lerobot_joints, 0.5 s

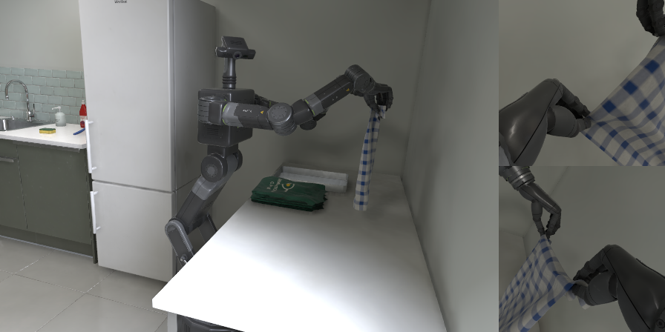R joints 87 10 -38 51 82 -66 -29, 659 8 1316, 26 42 -87, 45 74 50, 0, tips 15 36 125, 21 51 126, 3 51 126, -13 47 121, -27 49 109. L joints 72 32 -32 88 43 -71 17, 654 216 1285, 48 -12 -87, -84 21 -49, 0, tips 14 -36 126, 21 -50 125, 3 -51 126, -12 -47 121, -28 -49 109. Torso joints 392. Base. Camera 710 -1538 1450, -35 90 -26, 93 37 4
{"right_j1.pos": 86.8, "right_j2.pos": 10.2, "right_j3.pos": -37.8, "right_j4.pos": 51.2, "right_j5.pos": 82.4, "right_j6.pos": -65.7, "right_j7.pos": -28.9, "right_grip.pos": 0, "right_thumb_x.pos": 15.4, "right_thumb_y.pos": 35.9, "right_thumb_z.pos": 124.8, "right_index_x.pos": 21.3, "right_index_y.pos": 50.6, "right_index_z.pos": 125.7, "right_middle_x.pos": 3.2, "right_middle_y.pos": 50.9, "right_middle_z.pos": 126.4, "right_ring_x.pos": -12.6, "right_ring_y.pos": 46.6, "right_ring_z.pos": 121.2, "right_little_x.pos": -27.2, "right_little_y.pos": 49.1, "right_little_z.pos": 109.1, "left_j1.pos": 71.7, "left_j2.pos": 31.7, "left_j3.pos": -32.2, "left_j4.pos": 87.6, "left_j5.pos": 43.0, "left_j6.pos": -71.1, "left_j7.pos": 16.7, "left_grip.pos": 0, "left_thumb_x.pos": 14.3, "left_thumb_y.pos": -36.3, "left_thumb_z.pos": 125.6, "left_index_x.pos": 21.4, "left_index_y.pos": -49.6, "left_index_z.pos": 125.4, "left_middle_x.pos": 3.2, "left_middle_y.pos": -50.8, "left_middle_z.pos": 126.2, "left_ring_x.pos": -12.4, "left_ring_y.pos": -47.3, "left_ring_z.pos": 121.5, "left_little_x.pos": -27.6, "left_little_y.pos": -49.0, "left_little_z.pos": 109.1, "t1.pos": 391.8, "forward.pos": 0.0, "left.pos": 0.0, "turn_left.pos": 0.0}

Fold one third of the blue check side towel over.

{"right_j1.pos": 86.8, "right_j2.pos": 10.0, "right_j3.pos": -37.9, "right_j4.pos": 51.3, "right_j5.pos": 82.3, "right_j6.pos": -65.5, "right_j7.pos": -28.7, "right_grip.pos": 0, "right_thumb_x.pos": 17.1, "right_thumb_y.pos": 56.7, "right_thumb_z.pos": 117.1, "right_index_x.pos": 19.8, "right_index_y.pos": 38.6, "right_index_z.pos": 120.9, "right_middle_x.pos": 4.3, "right_middle_y.pos": 43.6, "right_middle_z.pos": 122.7, "right_ring_x.pos": -12.6, "right_ring_y.pos": 46.4, "right_ring_z.pos": 121.1, "right_little_x.pos": -27.1, "right_little_y.pos": 49.9, "right_little_z.pos": 109.1, "left_j1.pos": 71.5, "left_j2.pos": 32.1, "left_j3.pos": -32.0, "left_j4.pos": 87.5, "left_j5.pos": 43.2, "left_j6.pos": -70.9, "left_j7.pos": 16.4, "left_grip.pos": 0, "left_thumb_x.pos": 17.2, "left_thumb_y.pos": -59.7, "left_thumb_z.pos": 116.8, "left_index_x.pos": 19.8, "left_index_y.pos": -38.4, "left_index_z.pos": 120.9, "left_middle_x.pos": 4.1, "left_middle_y.pos": -44.6, "left_middle_z.pos": 123.1, "left_ring_x.pos": -12.3, "left_ring_y.pos": -47.4, "left_ring_z.pos": 121.1, "left_little_x.pos": -27.7, "left_little_y.pos": -49.7, "left_little_z.pos": 109.1, "t1.pos": 391.8, "forward.pos": -1.3, "left.pos": -122.6, "turn_left.pos": 1.7}
